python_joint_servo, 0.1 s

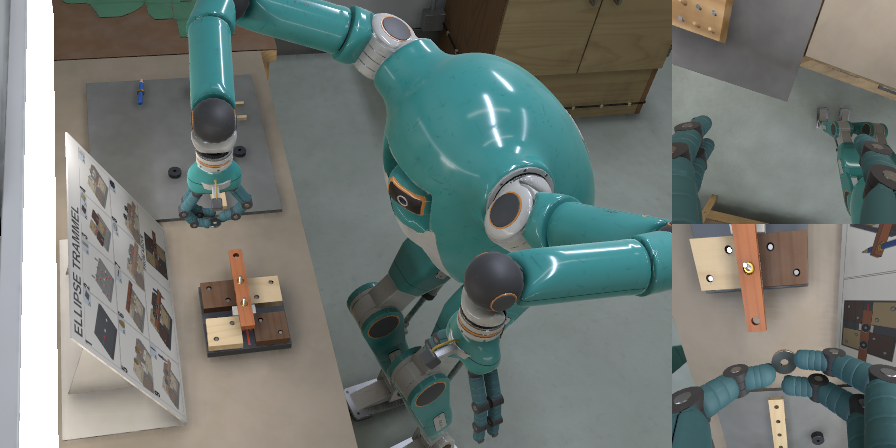R joints 133 54 -91 98 110 -82 86, 500 -69 110, -1 0 -100, 96 -28 -1, 9, tips 0 -15 129, 12 16 131, -12 5 130. L joints 67 133 -30 106 -53 94 -78, 353 463 238, 0 0 -100, 0 -100 0, 126, tips 0 75 145, 12 -74 147, -12 -74 147. Torso joints 376. Base. Camera 929 986 1339, -37 -57 -73, -89 46 9
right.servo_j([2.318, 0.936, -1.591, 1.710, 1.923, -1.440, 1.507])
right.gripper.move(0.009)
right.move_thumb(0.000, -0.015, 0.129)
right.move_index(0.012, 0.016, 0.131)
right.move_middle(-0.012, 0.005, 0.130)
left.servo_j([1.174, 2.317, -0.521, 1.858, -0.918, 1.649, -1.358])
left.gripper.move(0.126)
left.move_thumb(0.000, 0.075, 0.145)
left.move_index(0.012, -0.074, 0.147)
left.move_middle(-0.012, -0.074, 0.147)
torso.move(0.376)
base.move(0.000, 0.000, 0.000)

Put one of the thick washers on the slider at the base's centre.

right.servo_j([2.357, 0.796, -1.589, 1.605, 1.954, -1.441, 1.546])
right.gripper.move(0.000)
right.move_thumb(0.000, -0.013, 0.128)
right.move_index(0.012, 0.012, 0.129)
right.move_middle(-0.012, 0.006, 0.129)
left.servo_j([1.175, 2.318, -0.522, 1.857, -0.916, 1.649, -1.359])
